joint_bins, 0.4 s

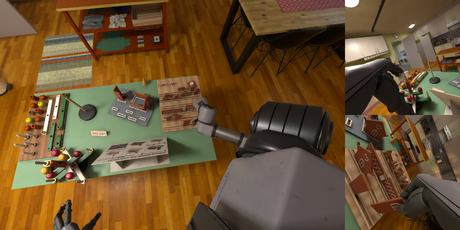R joints -35 16 112 -24 -66 44, 218 -436 186, -28 -25 -93, 83 -55 -10, 1, tips 15 37 124, 21 53 126, 5 53 125, -11 40 59, -27 38 53. L joints -29 6 140 13 -43 10, 394 238 394, 50 -28 -82, -87 -9 -49, 96, tips 15 12 123, 26 -105 124, 5 -106 125, -16 -106 122, -40 -102 103. Torso joints 714. Base. Head -59 69. Camera 189 -48 1001, 19 -31 -93, -85 -52 0

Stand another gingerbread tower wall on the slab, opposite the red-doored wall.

150 145 140 180 123 64 0 128 128 128 128 128 128 128 128 128 128 128 128 128 128 128 128 129 128 128 128 129 255 128 128 128 128 128 128 128 128 128 128 128 128 128 128 128 128 128 128 128 128 128
